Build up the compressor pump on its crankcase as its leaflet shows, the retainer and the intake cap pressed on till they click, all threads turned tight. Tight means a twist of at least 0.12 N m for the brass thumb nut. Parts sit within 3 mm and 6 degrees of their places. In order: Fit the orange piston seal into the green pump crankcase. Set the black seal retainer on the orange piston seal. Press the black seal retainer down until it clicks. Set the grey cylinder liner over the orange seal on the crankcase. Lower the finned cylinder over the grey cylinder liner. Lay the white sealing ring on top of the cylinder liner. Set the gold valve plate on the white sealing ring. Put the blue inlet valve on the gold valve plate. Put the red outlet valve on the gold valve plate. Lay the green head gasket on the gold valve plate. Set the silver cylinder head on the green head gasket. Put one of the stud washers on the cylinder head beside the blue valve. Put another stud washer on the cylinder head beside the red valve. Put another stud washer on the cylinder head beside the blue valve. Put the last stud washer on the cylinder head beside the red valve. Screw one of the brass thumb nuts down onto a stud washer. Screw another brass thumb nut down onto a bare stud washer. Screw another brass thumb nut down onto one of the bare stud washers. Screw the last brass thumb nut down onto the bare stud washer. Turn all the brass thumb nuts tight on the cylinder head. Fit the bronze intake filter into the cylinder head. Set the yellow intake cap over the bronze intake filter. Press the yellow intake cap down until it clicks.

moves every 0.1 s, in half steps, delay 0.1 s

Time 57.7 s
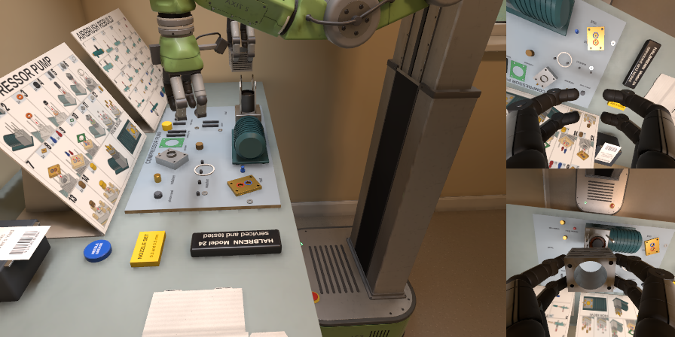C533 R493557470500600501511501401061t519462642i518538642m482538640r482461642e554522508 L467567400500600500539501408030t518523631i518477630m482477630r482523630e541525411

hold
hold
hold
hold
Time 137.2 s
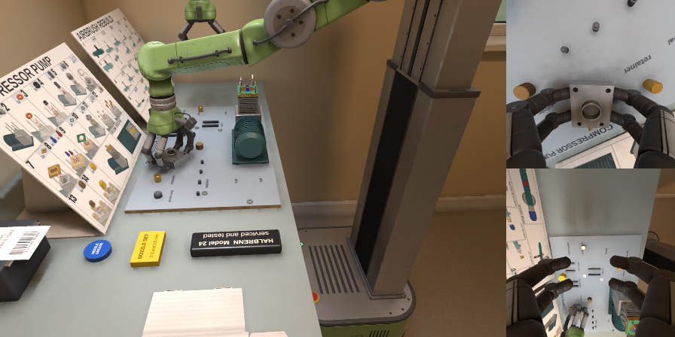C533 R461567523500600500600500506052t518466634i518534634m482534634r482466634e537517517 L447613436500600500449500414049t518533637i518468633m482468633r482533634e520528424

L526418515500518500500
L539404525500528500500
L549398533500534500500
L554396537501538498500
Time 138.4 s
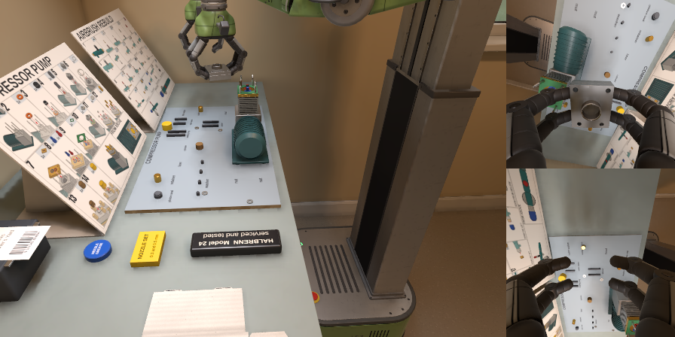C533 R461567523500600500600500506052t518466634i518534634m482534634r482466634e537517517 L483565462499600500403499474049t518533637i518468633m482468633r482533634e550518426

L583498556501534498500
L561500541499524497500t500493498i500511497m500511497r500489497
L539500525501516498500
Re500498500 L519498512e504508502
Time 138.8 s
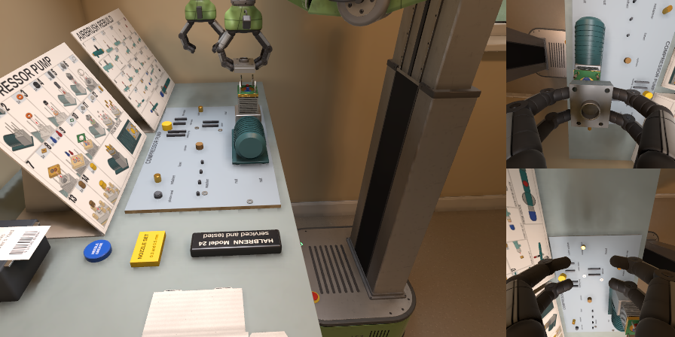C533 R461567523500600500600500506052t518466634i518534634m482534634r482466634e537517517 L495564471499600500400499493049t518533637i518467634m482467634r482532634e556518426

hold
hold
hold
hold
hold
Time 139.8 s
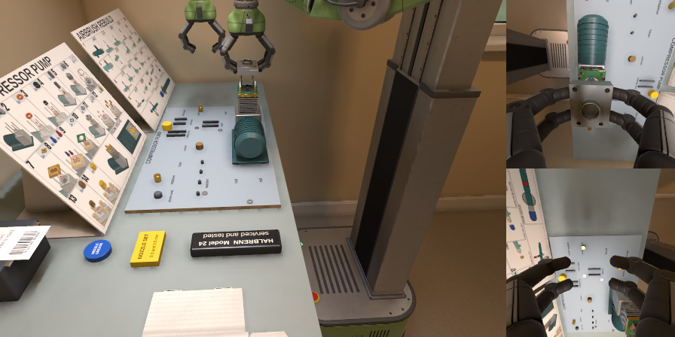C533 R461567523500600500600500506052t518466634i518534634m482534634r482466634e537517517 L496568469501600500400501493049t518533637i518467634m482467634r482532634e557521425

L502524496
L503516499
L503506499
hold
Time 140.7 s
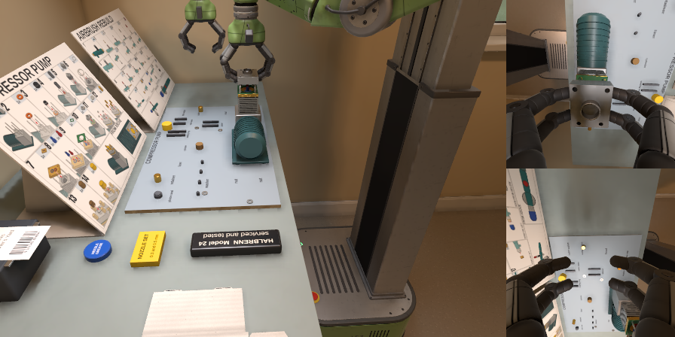C533 R461567523500600500600500506052t518466634i518534634m482534634r482466634e537517517 L496574469501600500400501493049t518533637i518467634m482467634r482532634e557524424

L503524499
L503514499
hold
hold
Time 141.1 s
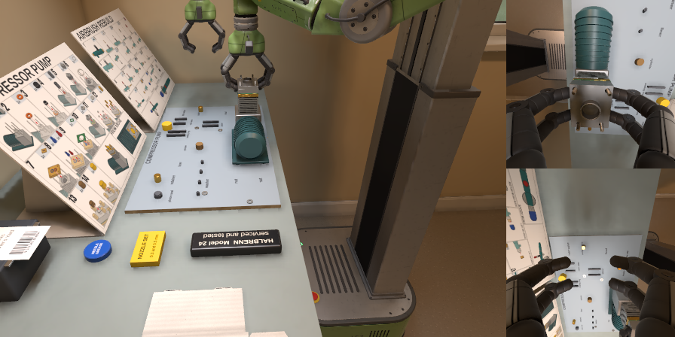C533 R461567523500600500600500506052t518466634i518534634m482534634r482466634e537517517 L496578469501600500400501493049t518533637i518468634m482467634r482532634e558526424

hold
Lt500494497i500508498m500508498r500492498
L501498498t500498500i500503500m500503500r500497500
Lt500501501i500500501m500500501r500500501
Lt500502502i500499502m500499502r500501502
Lt500501502i500498503m500498503r500502503
Lt500501503i500499503m500499503r500501503
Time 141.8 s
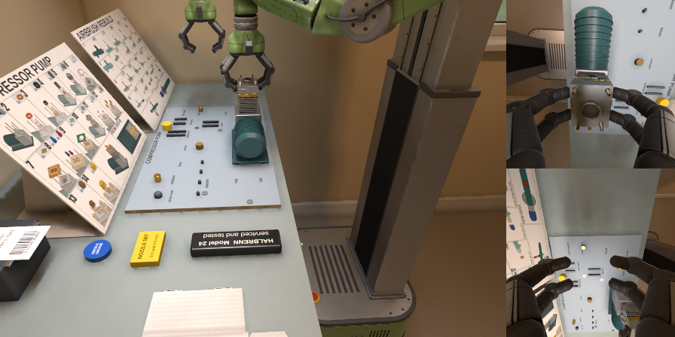C533 R461567523500600500600500506052t518466634i518534634m482534634r482466634e537517517 L496578469501600500400501493053t518535638i518466636m482466636r482534635e557526424

Lt500501502
Lt500501501i500500501m500500501r500500501
Lt500501499i500499500m500499500r500501500
L503494499t500501498i500498500m500498500r500502500
L503486499t500501498
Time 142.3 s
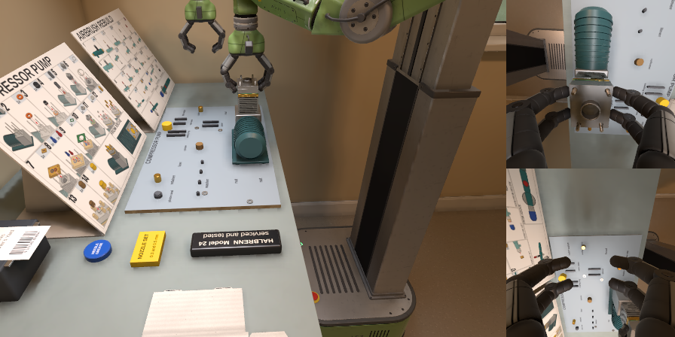C533 R461567523500600500600500506052t518466634i518534634m482534634r482466634e537517517 L496578469501600500400501493056t518536640i518465638m482464638r482536638e557526424

L502472501
L503458499i500499500
L503456499
L503468499
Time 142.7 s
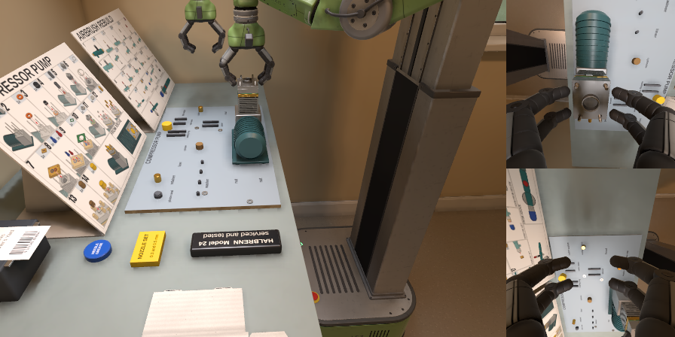C533 R461567523500600500600500506052t518466634i518534634m482534634r482466634e537517517 L496571469501600500400501493058t518537638i518463638m482463638r482537638e557523424

L503480499
hold
hold
hold
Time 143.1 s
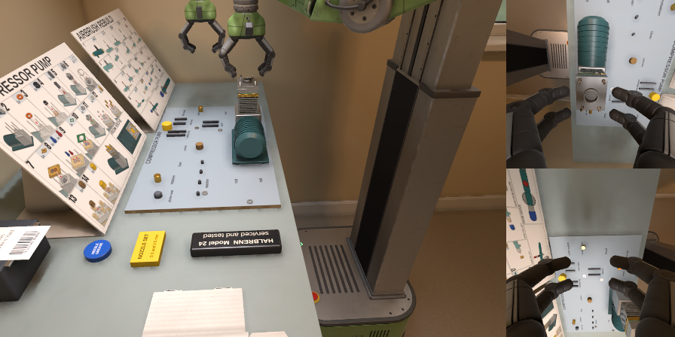C533 R461567523500600500600500506052t518466634i518534634m482534634r482466634e537517517 L496568469501600500400501493058t518537638i518463638m482463638r482537638e557521425

hold
L502496484499490502500t500498497i500502496m500502496r500498496
L502494464497476503500t500492492i500508493m500508493r500492493
L502492432496454505500t500489492i500512493m500511493r500488493
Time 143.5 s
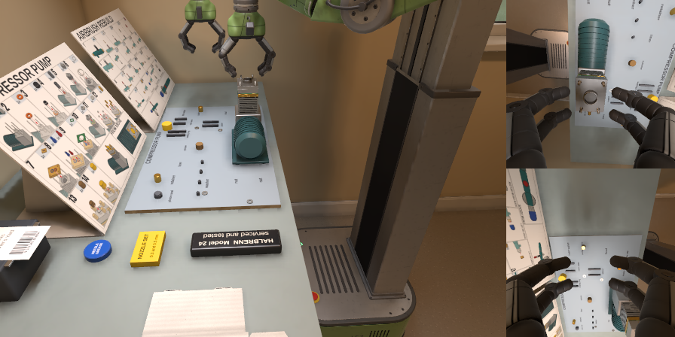C533 R461567523500600500600500506052t518466634i518534634m482534634r482466634e537517517 L496567466500600499401500485052t518534635i518466635m482466635r482534634e558521423

L500488405497434507500t500491495i500511496m500511496r500489496
L501486383495420511500t500495499i500509499m500509499r500491499
L500490374495412513500i500511500m500511500r500489500
L501508373496408514500t500498500i500505500m500505500r500495500
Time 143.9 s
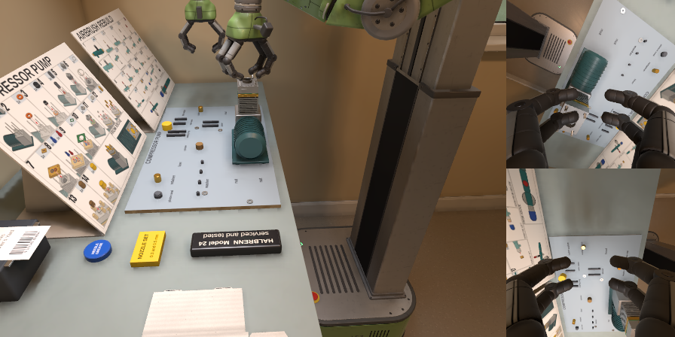C533 R461567523500600500600500506052t518466634i518534634m482534634r482466634e537517517 L496565443494600495423493437030t518525631i518479631m482478631r482521631e567524417

L500528374496404516500t500495500i500505500m500506500r500495500
L501550383498404516500t500495500i500503500r500497500
L501570394499406519500t500496500
Re500498500 L499584402500410520500t500496500e542540502
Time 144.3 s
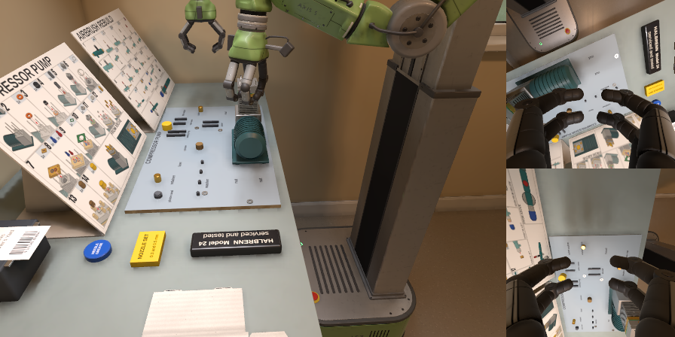C533 R461567523500600500600500506052t518466634i518534634m482534634r482466634e537517517 L496574419488599489481487403020t518520631i518484631m482484631r482516631e576533415

L500590407502412520500t500498500
L503592408505412524500t500498499i500504498m500504498r500496498
L502590412505414526500t500498500i500500499m500500499r500499500
L502592423506426522500t500498499i500503498m500503498r500497499
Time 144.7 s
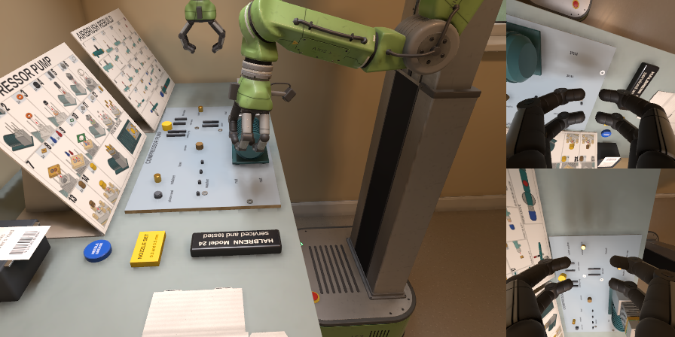C533 R461567523500600500600500506052t518466634i518534634m482534634r482466634e537516517 L495593400482597483544493410015t518517630i518486630m482486630r482514630e583540417

L501588435505440519500t500498501i500498501m500498501r500502501
L501570461504462512500t500499500
L501548483501484507500
L500524496
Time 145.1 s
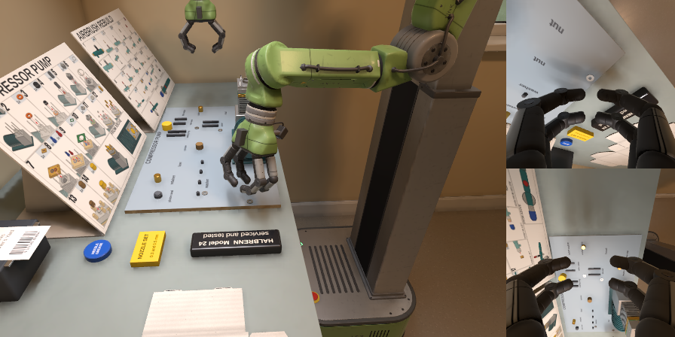C533 R461567523500600500600500506052t518466634i518534634m482534634r482466634e537516517 L495608391479596481568500427015t518515630i518485631m482485631r482515631e584543419

L502508501
hold
hold
hold
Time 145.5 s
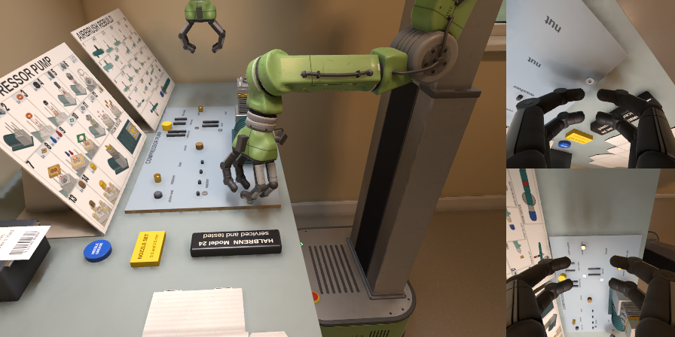C533 R461567523500600500600500506052t518466634i518534634m482534634r482466634e537516517 L495609391478596480568500427015t518515630i518484631m482484631r482515631e584544419

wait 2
L500504500
L500510500
L500518500
L500524500
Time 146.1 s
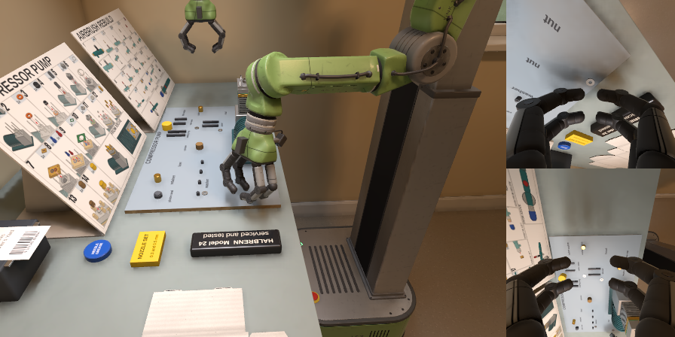C533 R461567523500600500600500506052t518466634i518534634m482534634r482466634e537516517 L495611391478596480568500427015t518515630i518484631m482484631r482515631e584544419

L502524501
L502520501
L502516501
L500510500
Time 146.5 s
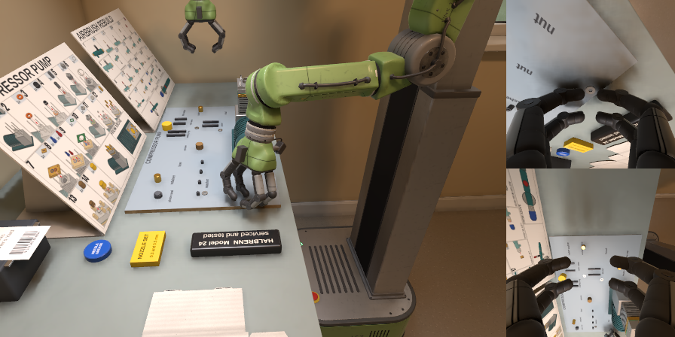C533 R461567523500600500600500506052t518466634i518534634m482534634r482466634e537516517 L495616391478596480568500427015t518515630i518484631m482484631r482515631e583545419

hold
hold
L503502499t500497500i500502500m500503500r500497500
Lt500495500i500505500m500505500r500495500
Lm500505500
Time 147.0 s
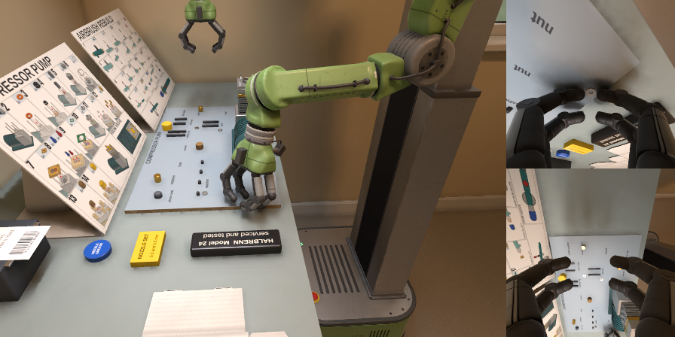C533 R461567523500600500600500506052t518466634i518534634m482534634r482466634e537516517 L495616391478596480568500427011t518513630i518486630m482486631r482513631e583545419

Lt500497501i500504501m500505500r500495500
Lt500502501i500500501m500505500r500495500
Lt500502500m500505500r500495500
Lm500505500r500495500
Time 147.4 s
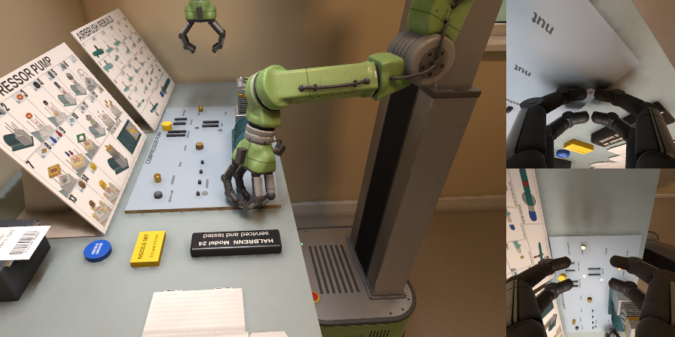C533 R461567523500600500600500506052t518466634i518534634m482534634r482466634e537516517 L495616391478596480568500427009t518512630i518488631m482492631r482508631e583545419

Lt500498499i500504498m500502498r500498498
Lt500495498i500506497m500504496r500496496
Li500506498
Lt500496499r500496498
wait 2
L502488501
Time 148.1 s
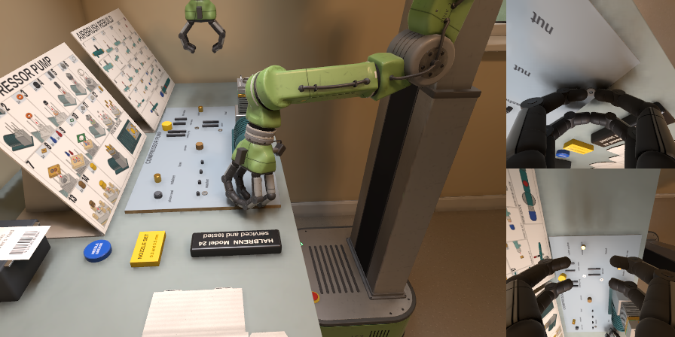C533 R461567523500600500600500506052t518466634i518534634m482534634r482466634e537516517 L495616391478596480568500427008t518512630i518488631m482494629r482506629e583545419

L502472505
L500446520m500503499r500498499
L497428540t500497499i500504498m500502500r500499500
L494418562
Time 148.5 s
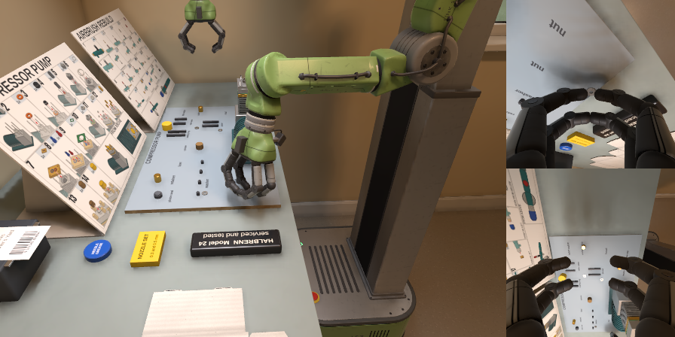C533 R461567523500600500600500506052t518466634i518534634m482534634r482466634e537516517 L494607395478596480568500427008t518512631i518488631m482493630r482506630e584543418

L493416579t500497498m500502499
L492416588500502500500i500505498r500498499
L490418587i500505497m500503498r500497498
L490418587t500496498i500506497
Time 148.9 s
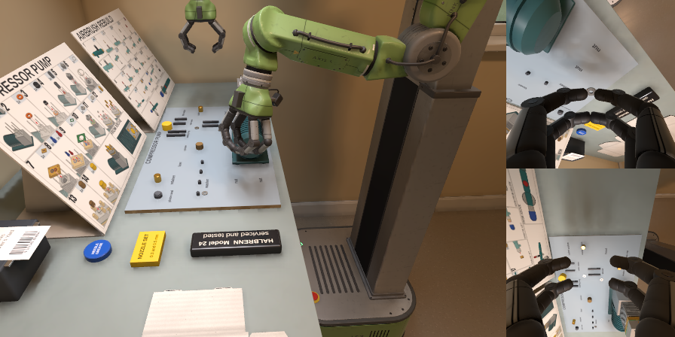C533 R461567523500600500600500506052t518466634i518534634m482534634r482466634e537516517 L492589412478595480567500426008t518512631i518488631m482494630r482506630e582541414

L492418588m500504498r500496498e455480499
L493420590503502499500
Re500508500 L491424594t500496497
L490436602501502498500
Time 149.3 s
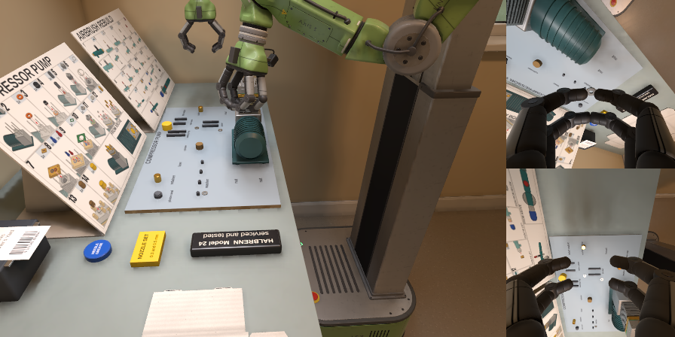C533 R461567523500600500600500506052t518466634i518534634m482534634r482466634e537517517 L490573431478596480567500426008t518512631i518488631m482494630r482506630e572537414

L488448608
L489466606
L491480596502502501500
L494492571
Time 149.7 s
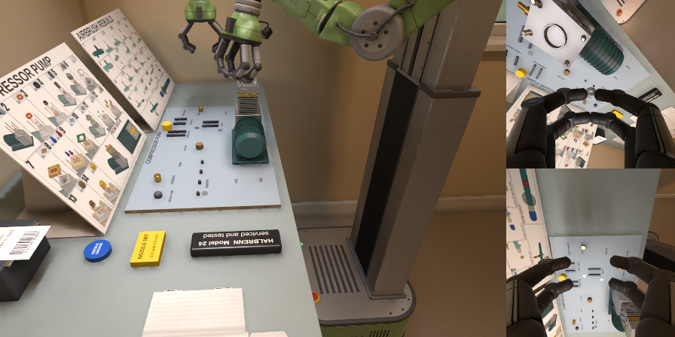C533 R461567523500600500600500506052t518466634i518534634m482534634r482466634e537517517 L488565452478595480566500425008t518512631i518488631m482494630r482506630e560532422

L499498543
L501498518
Lt500497498i500505497m500502499r500498499
Lr500499499
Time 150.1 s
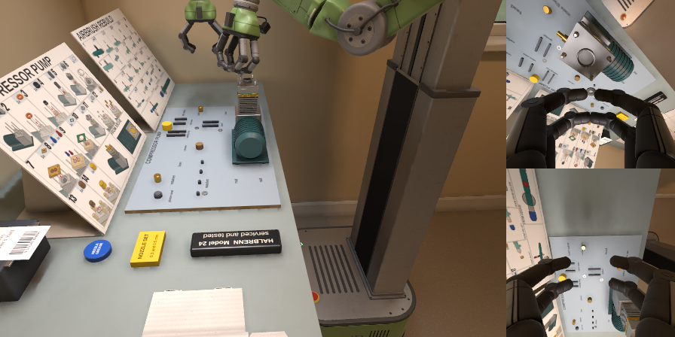C533 R461567523500600500600500506052t518466634i518534634m482534634r482466634e537517517 L487565458478596481566500425008t518512631i518488631m482494630r482506630e558532425

hold
Li500504498
hold
hold
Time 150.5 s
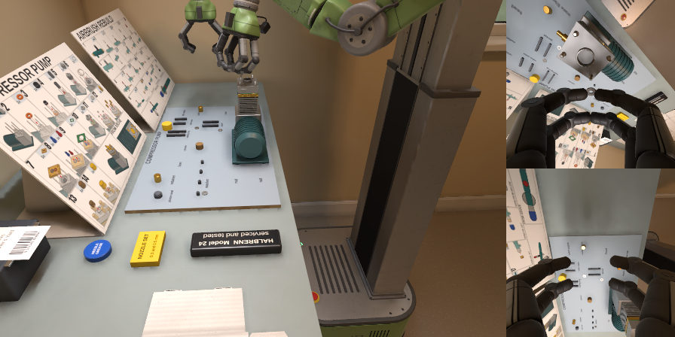C533 R461567523500600500600500506052t518466634i518534634m482534634r482466634e537517517 L487565458478596481566500425008t518512631i518488631m482494630r482507630e558532425

L506512502
L507524503
L507528503
L504526502
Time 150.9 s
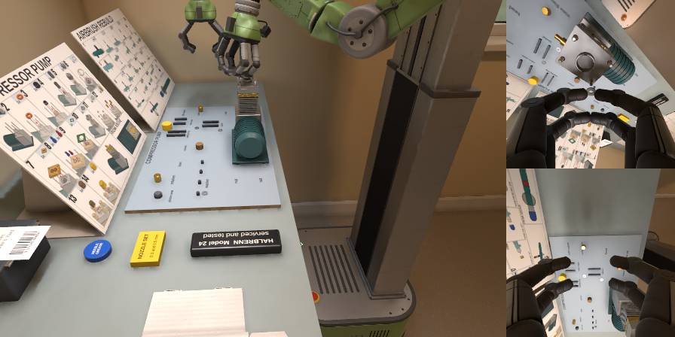C533 R461567523500600500600500506052t518466634i518534634m482534634r482466634e537517517 L488569459478596481566500425008t518512631i518488631m482494630r482507630e558534425

L503524499
L501522498
hold
L503504499
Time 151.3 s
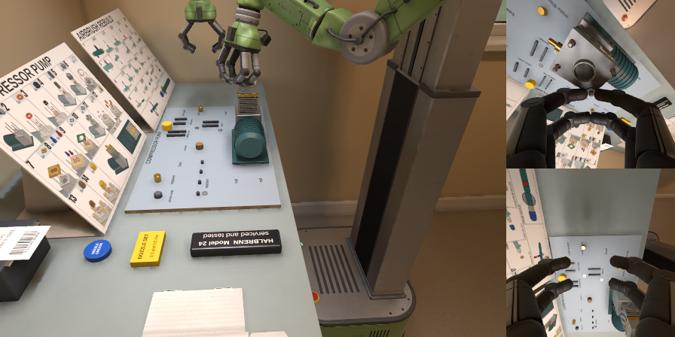C533 R461567523500600500600500506052t518466634i518534634m482534634r482466634e537517517 L488573459478596481566500425008t518512631i518488631m482494630r482507630e559536424

hold
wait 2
L503500499t500499499i500502499m500501499
L503498499t500500501i500501500m500501500r500499500
Lt500501500i500499500m500499500r500501500
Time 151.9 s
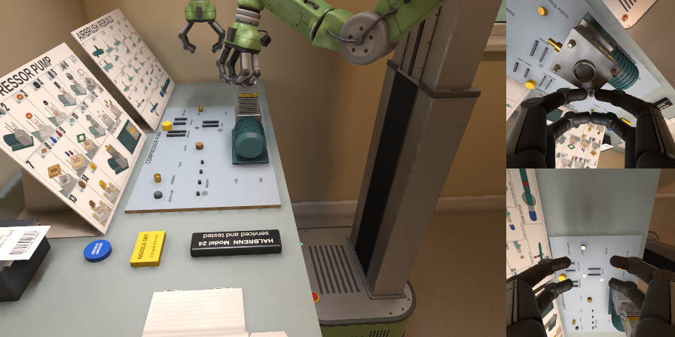C533 R461567523500600500600500506052t518466634i518534634m482534634r482466634e537517517 L488573459478596481566501425008t518512631i518488631m482493630r482507630e559536424

Lt500502500i500498500m500498500r500502500
Lt500503500i500497500m500497500r500503500
Lt500505500i500495500m500494500r500506500
Li500496500
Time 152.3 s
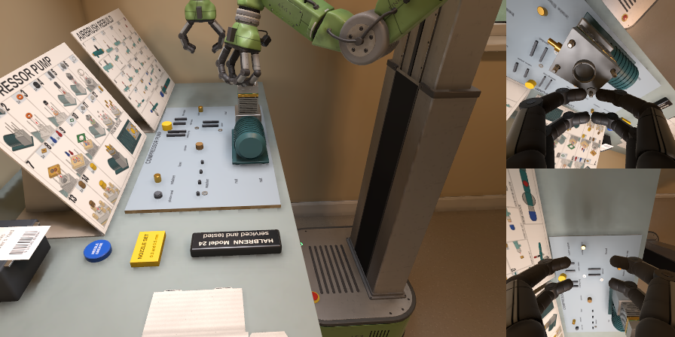C533 R461567523500600500600500506052t518466634i518534634m482534634r482466634e537517517 L488573459478596481566500425014t518515631i518485631m482490630r482510630e559536424

hold
L501496498t500500499r500502500
L501486498500502500500t500499500
L499476491i500501500m500498500r500501500
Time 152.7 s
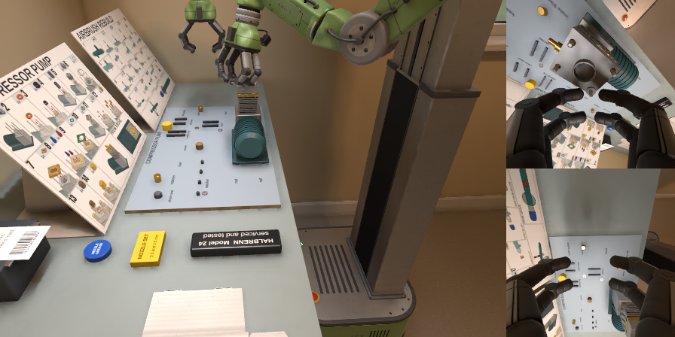C533 R461567523500600500600500506052t518466634i518534634m482534634r482466634e537517517 L488572459478596481566500425018t518517630i518483631m482487630r482514630e559536424

L491486464501512498500t500499500r500501500
L479508435501522498500t500499500
L471534412501528498500i500501500r500501500
L467552402500532500500
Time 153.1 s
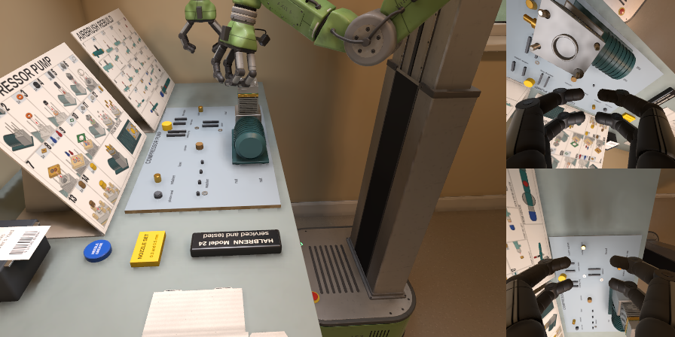C533 R461567523500600500600500506052t518466634i518534634m482534634r482466634e537517517 L484573448477596485555500416016t518516630i518484631m482485630r482515630e562537420

L467562397500532500500
L467562397500532500500
L468562400499532502500
L468562400499534502500
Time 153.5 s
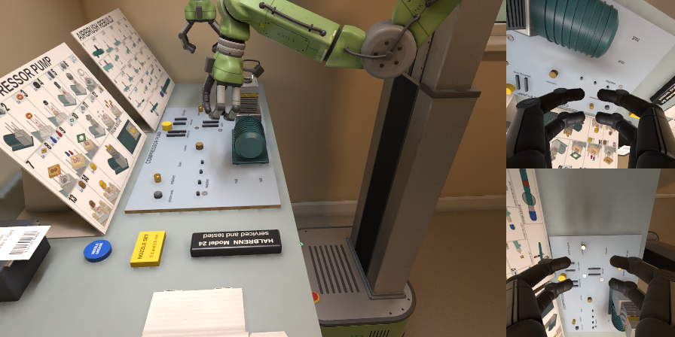C533 R461567523500600500600500506052t518466634i518534634m482534634r482466634e537517517 L476586426475596491534500406015t518516630i518484631m482485630r482515630e566541416

L466564399498534504500
L465562401498532504500
L471566412498528504500
L478566428498522504500
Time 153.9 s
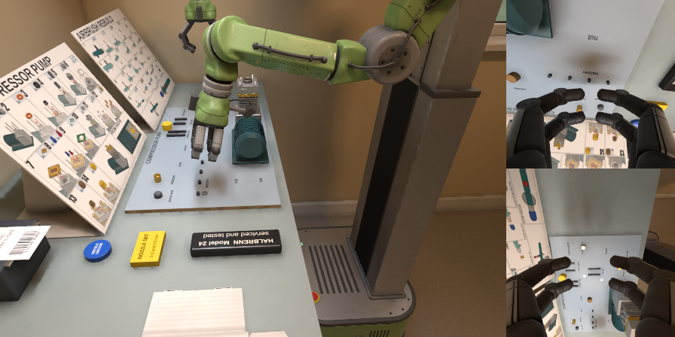C533 R461567523500600500600500506052t518466634i518534634m482534634r482466634e537517517 L469600407472596497512501401015t518516630i518484631m482485630r482515630e564543415

L487556458498514504500
L495538485
L501518498
hold
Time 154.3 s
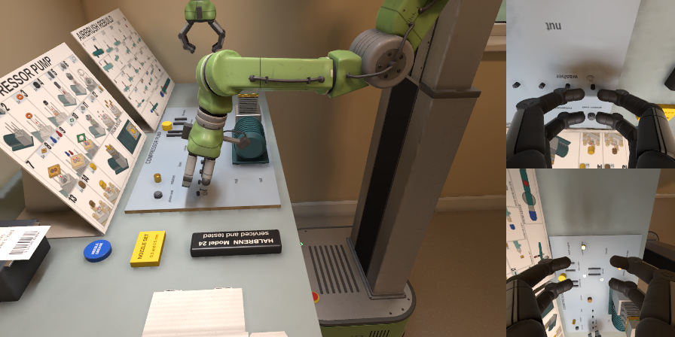C533 R461567523500600500600500506052t518466634i518534634m482534634r482466634e537517517 L468609401471596499505500400015t518516630i518484631m482485630r482515630e562544415

hold
L502500501
hold
hold
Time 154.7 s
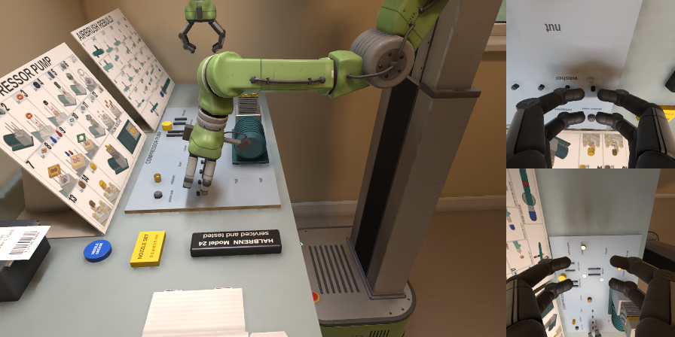C533 R461567523500600500600500506052t518466634i518534634m482534634r482466634e537517517 L468609401470596499506500400015t518516630i518484631m482485630r482515630e562544415

hold
L502502501
L502508501
L502518501
L502524501
